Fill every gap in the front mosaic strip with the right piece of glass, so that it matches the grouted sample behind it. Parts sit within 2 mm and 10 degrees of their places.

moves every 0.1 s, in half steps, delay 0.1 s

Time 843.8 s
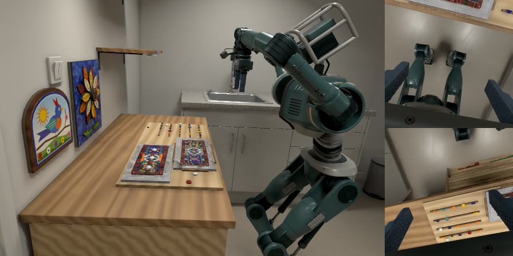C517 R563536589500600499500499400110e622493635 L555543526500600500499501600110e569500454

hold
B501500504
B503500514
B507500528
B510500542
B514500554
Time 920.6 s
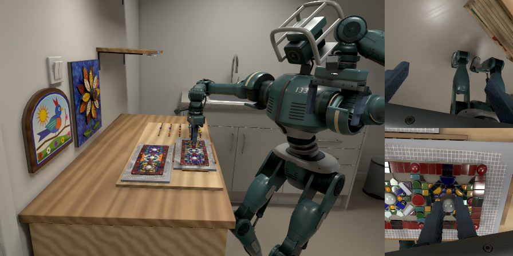C517 R510608532500600500473500596018e522554606 L595543411501600500446500584110e658522390

R498510499
R498506499
R500504500
hold
hold
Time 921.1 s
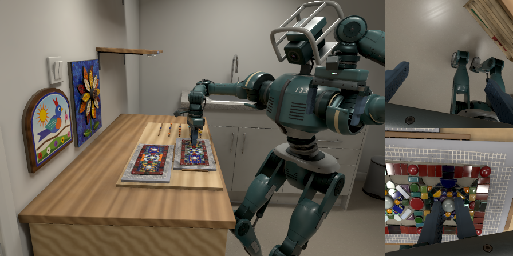C517 R509611532500600499473501596018e522554606 L595543411501600500446500584110e658522390

hold
R500500500500500500510
R500500500500500500507
hold
hold
hold
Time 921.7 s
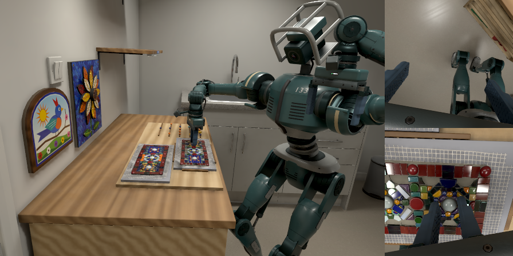C517 R509611532500600500473501596025e522554607 L595543411501600500446500584110e658522390

hold
R500488500
R499476502500498500500
R494472513500492500500
R486474531500482500500
R469478557500466500500
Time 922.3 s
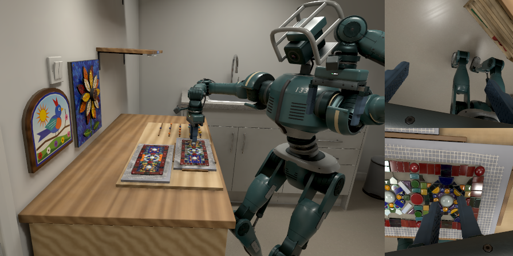C517 R509606534500600500469501595025e523553607 L595543411501600500446500584110e658522390

R458484581500450500500
R451492596500442500500
R453496596500440500500
R451498596500440500500
R451500594500440500500
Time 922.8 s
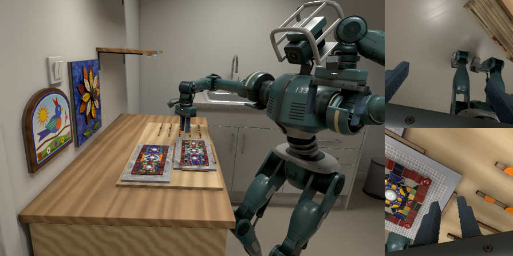C517 R497603556500600499429501571025e535547620 L595543411501600500446500584110e658522390

R449502595500440500500
R451502596499440502500
R451504596499440502500
R452508592500442500500
R459512577502452501500
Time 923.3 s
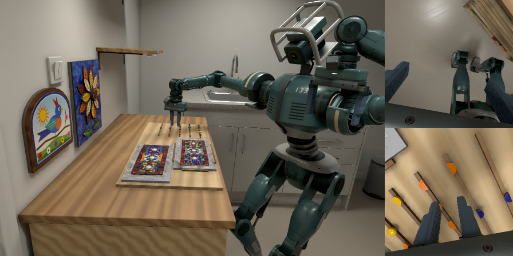C517 R483604582500600499403501524025e544543626 L595543411501600500446500584110e658522390

R469512559501462503500
R480510538499474502500
R489506522500486500500
R496504507500494500500
hold
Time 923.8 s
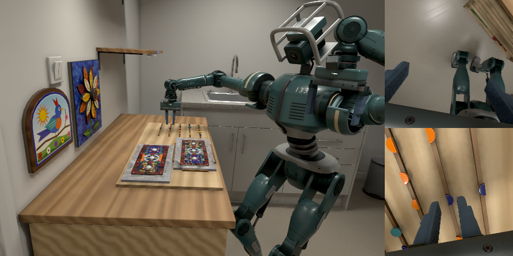C517 R477606594500600499400500499025e544542626 L595543411501600500446500584110e658522390

hold
R500500500
R500502500500500500496
R499514502502500501500
R499526504
R499528504
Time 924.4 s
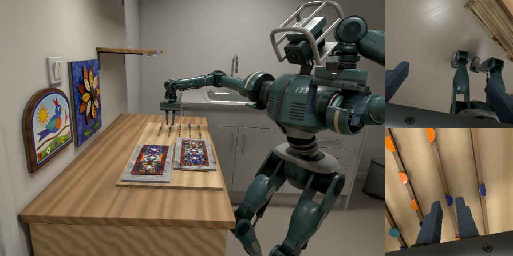C517 R477607594500600500400500499021e544542626 L595543411501600500446500584110e658522390

R499520502
R500510500
R500504500
hold
hold
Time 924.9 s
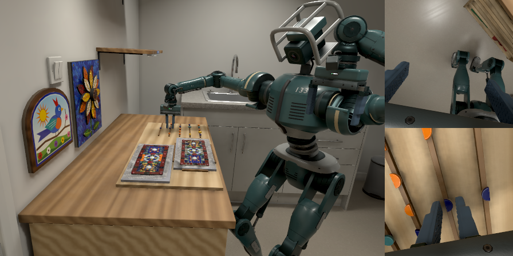C517 R477612594500600500400500498021e544543625 L595543411501600500446500584110e658522390

R500500500500500500479
hold
hold
hold
hold
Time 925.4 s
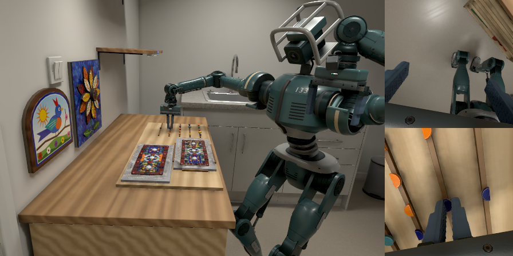C517 R477612594500600500400500498010e544543625 L595543411501600500446500584110e658522390

hold
R500488500
R501476498
R504468487
R512466470
R523472440
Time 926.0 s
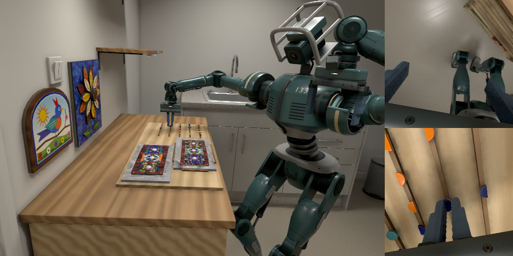C517 R477608593500600500400500499009e544542626 L595543411501600500446500584110e658522390

R533480416
R539490403
R537494403
R537498403500500500500
R538500401
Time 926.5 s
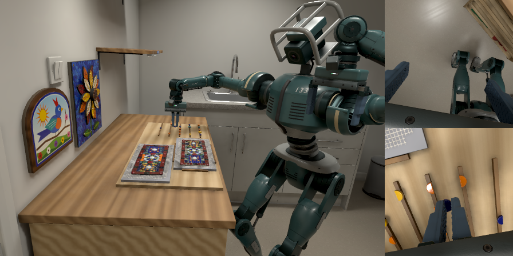C517 R485603572500600500400500499009e540544623 L595543411501600500446501584110e658522390

R539502403
R537500403501502498500e448520460
R537500403e446520451
R538498401500500500500e444516445
R537502403e447522441
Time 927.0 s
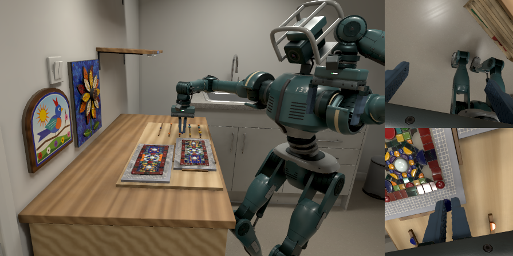C517 R496603546500600501400500499009e528550613 L595543411501600500446501584110e658522390

R535500402
R537500403
R538498401
R537500403
R537502403
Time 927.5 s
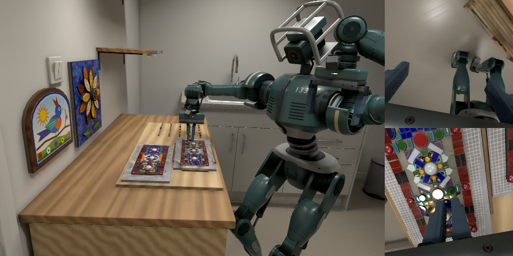C517 R506603520500600501400500499009e514556594 L595543411501600500446501584110e658522390

R537502403500502500500
R537504405
R530504419
R523504440
R515504461
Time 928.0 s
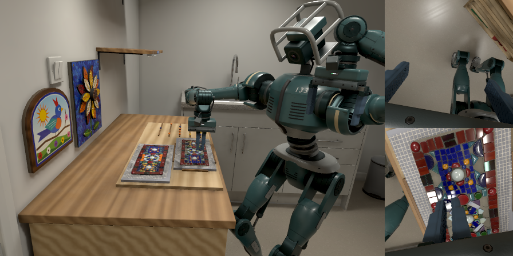C517 R516604495500600501400500500009e507560568 L595543411501600500446501584110e658522390

R509504478
hold
hold
hold
hold
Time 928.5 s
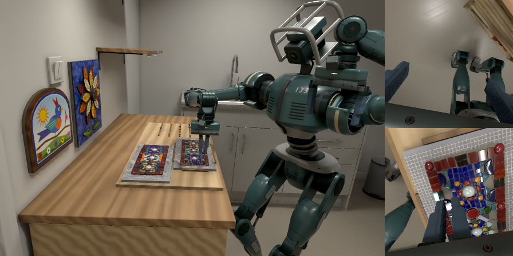C517 R519604490500600501400500500010e507561563 L595543411501600500446501584110e658522390

R501510498
R501522496
R501526496
R501522496498500499500
R501516498
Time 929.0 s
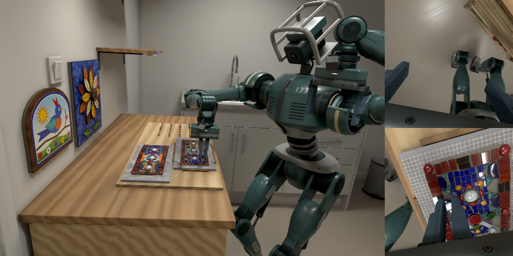C517 R519608489500600501400500500010e507563562 L595543411501600500446500584110e658522390

R500510500
R500506500
R500504500
hold
hold
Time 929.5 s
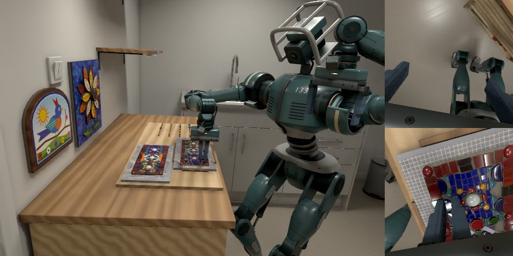C517 R519611489501600500400501500010e507564563 L595543411501600500446500584110e658522390

hold
R500500500500500500510
R500500500500500500506
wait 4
R500488500
R499476502500500500509
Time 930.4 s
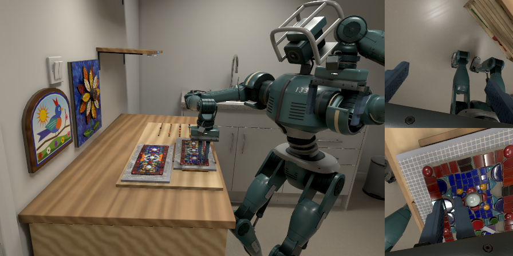C517 R519611489501600500400501500016e507564563 L595543411501600500446500584110e658522390

R501470515
R502474534
R502480566
R502486593
R502492608e525478613
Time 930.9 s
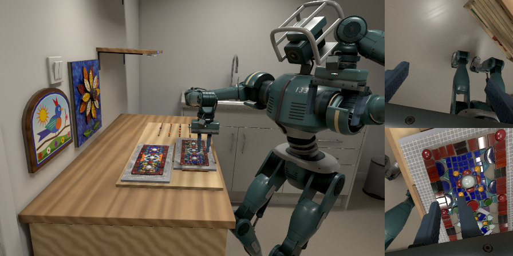C517 R519604496500600500400500500025e507561570 L595543411501600500446500584110e658522390

R503496610
R503498610
R503500608500498500500
R503500608
R503502608
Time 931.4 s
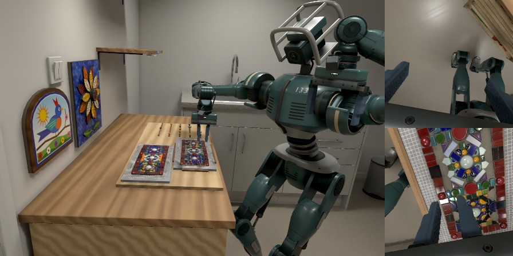C517 R519603525500600499400500500025e518555600 L595543411501600500446500584110e658522390

R503502608
R503502610
R503506608
R503510604
R501512589
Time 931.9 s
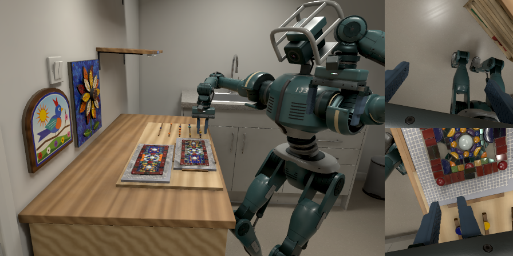C517 R519604554500600499400500499025e543543625 L595543411501600500446500584110e658522390

R501512570501498498500
R501510544e539488510
R499506523
hold
hold
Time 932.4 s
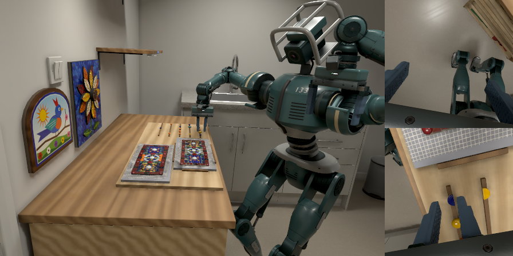C517 R519606570500600499400500498025e560536632 L595543411501600500446500584110e658522390

R500500500
hold
R500502500500500500496
R499514502500502500500
R497526501
R497526501
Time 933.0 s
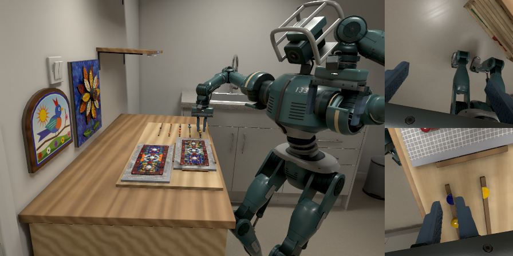C517 R519607570501600500400501499021e559536632 L595543411501600500446500584110e658522390

R500518500501500503500
R500510500
R500502500500500500500
hold
hold
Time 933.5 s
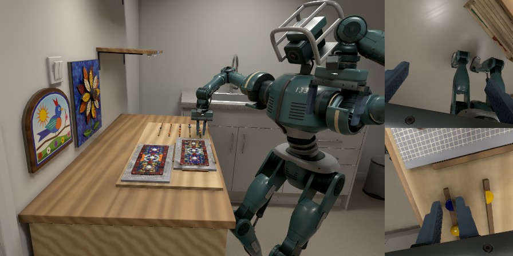C517 R519612570500600500400500499021e558536631 L595543411501600500446500584110e658522390

hold
R500500500500500500480
hold
hold
hold
hold
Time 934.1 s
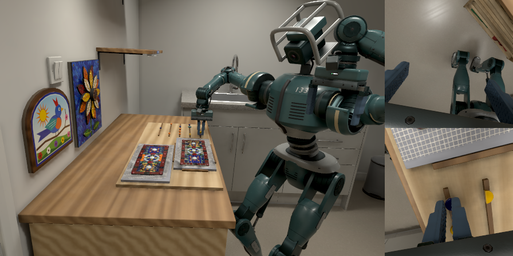C517 R519611571500600500400500499010e558536631 L595543411501600500446500584110e658522390

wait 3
R500490500
R499478497
R497468484
R494466467
R485472434
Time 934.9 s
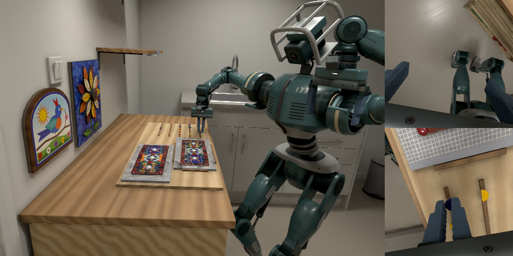C517 R518606567500600500400500499010e556537631 L595543411501600500446500584110e658522390

R477480407
R474488391
R474494391
R474498389499498502500
R474500391e407540401
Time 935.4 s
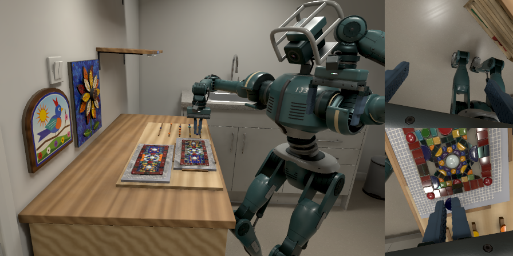C517 R512603540500600500400500499010e528551613 L595543411501600500446501584110e658522390

R474500389
R476500392
R476500392
R474500391
R476502390
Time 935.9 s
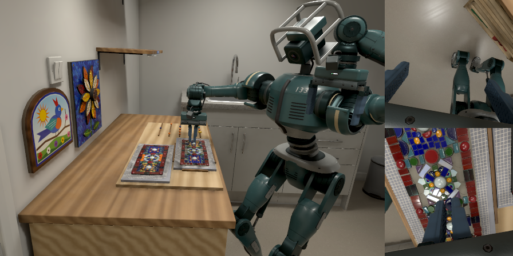C517 R507603513500600500400500498010e513557591 L595543411501600500446501584110e658522390

R476502392
R478504409500498500500
R484504432
R491504457
R495504477
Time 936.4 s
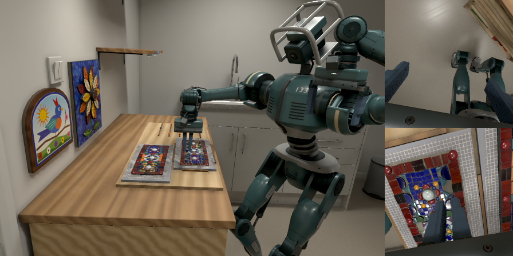C517 R502604490500600501400500498010e507560565 L595543411501600500446501584110e658522390

R497502491
hold
R500500500
hold
R500502500
R500512500
R502522501
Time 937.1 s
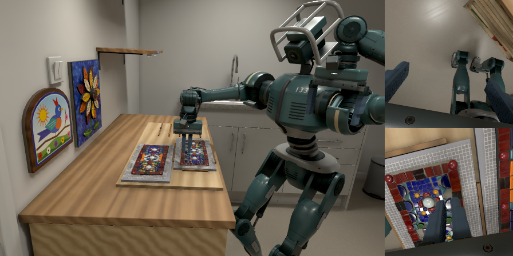C517 R501604488500600500400500497010e506560562 L595543411501600500446500584110e658522390

R503526499
R501524498
R501518498
R500512500
R500506500
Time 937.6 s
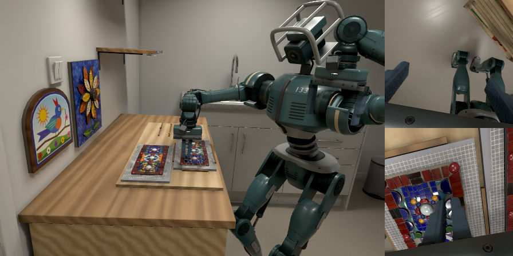C517 R502610488500600500400500497010e507563562 L595543411501600500446500584110e658522390

R500504500
hold
hold
hold
R500500500498500499510
R500500500498500499506
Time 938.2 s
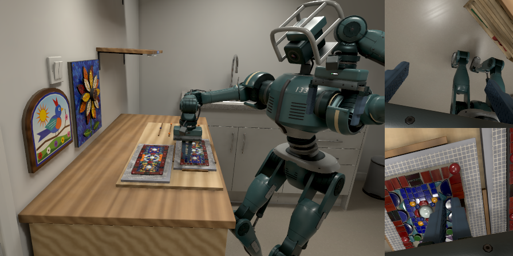C517 R502611488500600500400500497010e507563562 L595543411501600500446500584110e658522390

hold
hold
hold
hold
hold
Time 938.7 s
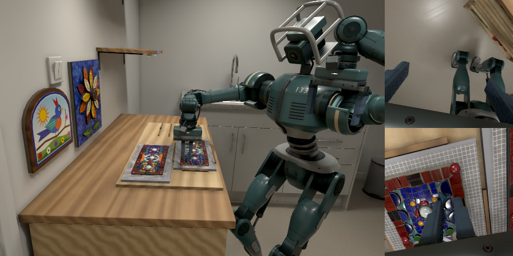C517 R502611488500600499400500497016e507563563 L595543411501600500446500584110e658522390

hold
R500488500
R499476502500500500509
R500470515
R497474535
R493478567
R489484595
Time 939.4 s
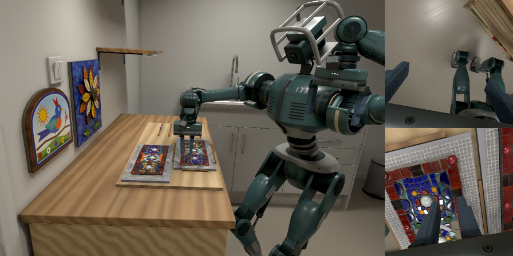C517 R502606491500600499400500497025e507561566 L595543411501600500446500584110e658522390

R488492610500502500500
R490498612
R490500610
R488500610
R488500610
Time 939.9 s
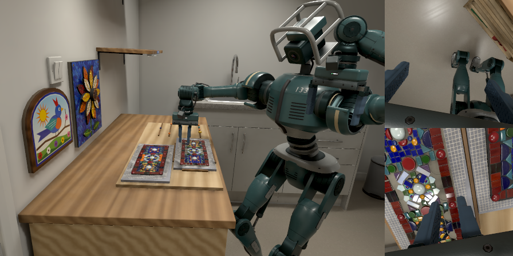C517 R498603521500600499400500498025e516556597 L595543411501600500446500584110e658522390

R489500608
R489502608
R488502610
R488506610
R490508606
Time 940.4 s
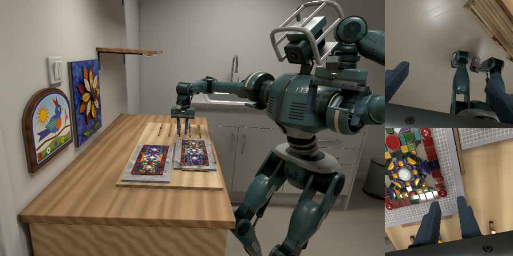C517 R494603548500600499400500498025e529550615 L595543411501600500446500584110e658522390

R491512589
R493512569500502500500
R495510542
R497506524
R499504510
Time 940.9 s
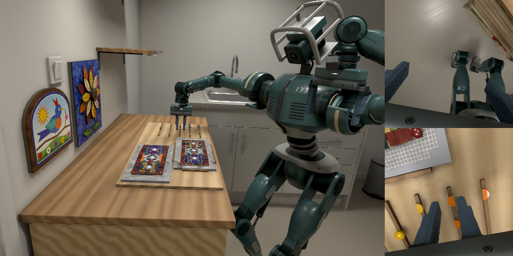C517 R492606569500600499400500499025e542543625 L595543411501600500446500584110e658522390

hold
hold
hold
R498514499500500500496
R497526501
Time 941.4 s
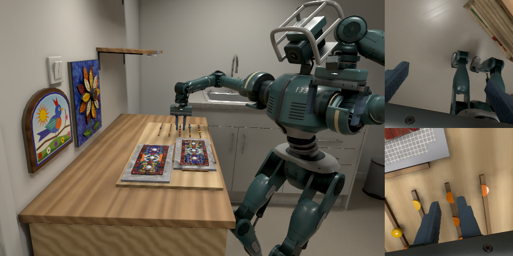C517 R492607570500600499400500499025e543542625 L595543411501600500446500584110e658522390

R499526502
R499518502502500501500
R500510500
hold
hold
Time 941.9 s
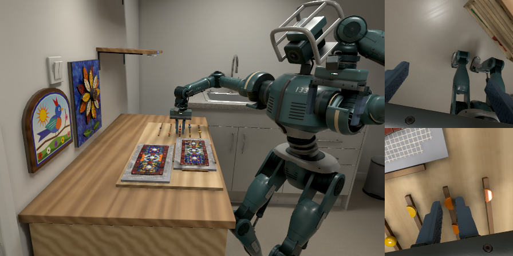C517 R492612571500600500400500499021e542543625 L595543411501600500446500584110e658522390

R500500500500500500480
hold
hold
hold
hold
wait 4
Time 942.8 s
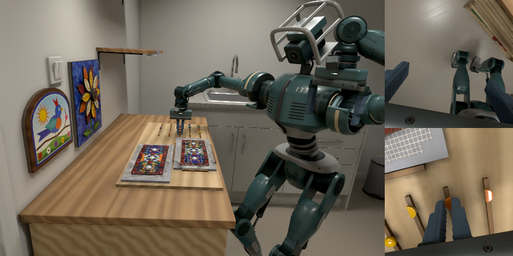C517 R492612571500600500400500499010e542543625 L595543411501600500446500584110e658522390

hold
R500488500
R501476498
R502468488
R503468470
R509472438
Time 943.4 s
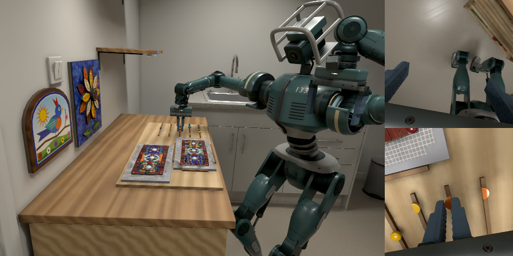C517 R492607569499600500400499499010e542543625 L595543411501600500446500584110e658522390

R511480411
R514488397
R514496397e434532443
R514498397e436524438
R512498397
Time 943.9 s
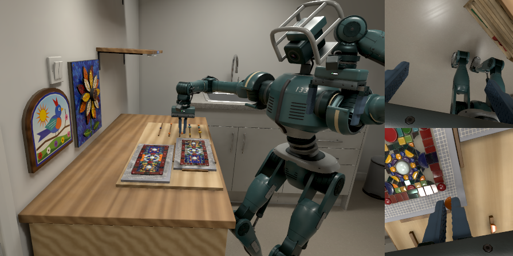C517 R495603545500600500400500499010e529550614 L595543411501600500446501584110e658522390

R512500397500502500500
R514502397
R514502397
R512504401
R510504415
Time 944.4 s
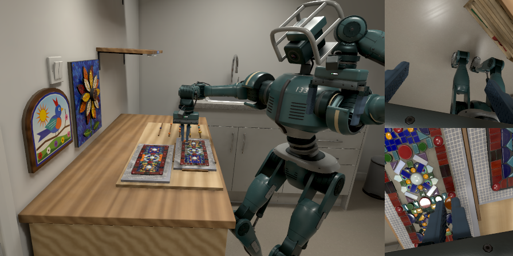C517 R499603517500600500400500500010e514557593 L595543411501600500446501584110e658522390

R508504435
R506504460
R503504478
R501502492500502500500
hold
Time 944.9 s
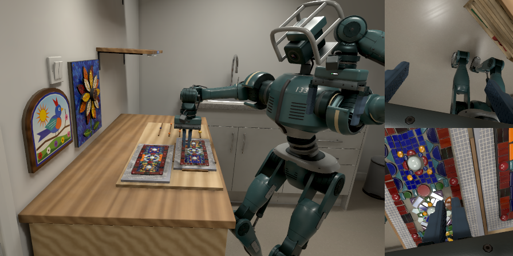C517 R501604505500600500400500500010e509560579 L595543411501600500446501584110e658522390

hold
R501510498
R501522498498500499500
R501526498
R500522500
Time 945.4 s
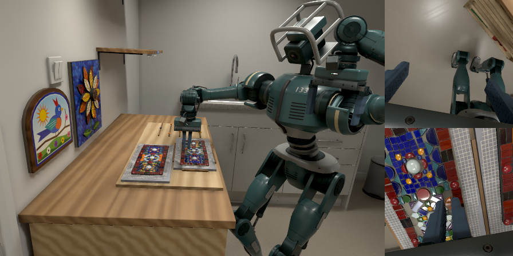C517 R501608504500600500400500501010e509561579 L595543411501600500446500584110e658522390

R501516498
R501512498
R500506500
R500504500
hold
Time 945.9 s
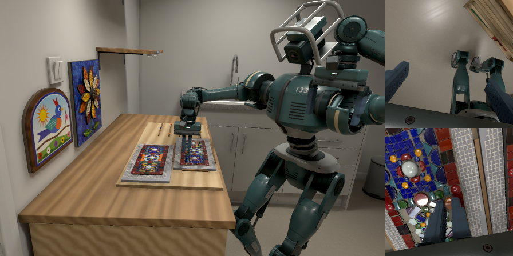C517 R501611504500600500400500501010e509562579 L595543411501600500446500584110e658522390

hold
hold
R500500500500500500510
R500500500500500500506
hold
hold
